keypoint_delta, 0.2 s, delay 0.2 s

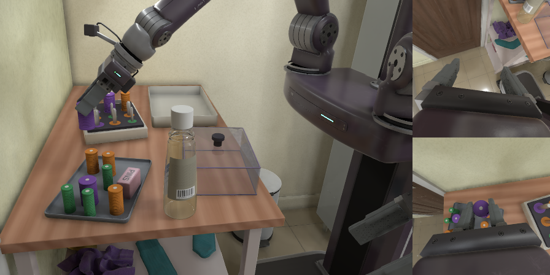R -250 264 688, -66 73 -18, -24 2 97, 33. L 224 310 322, -68 73 11, 26 10 96, 94. Camera 440, 2 43 90, 100 -5 0

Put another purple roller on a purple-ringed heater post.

R477497582502500501500499491 L500500500500500500500500500
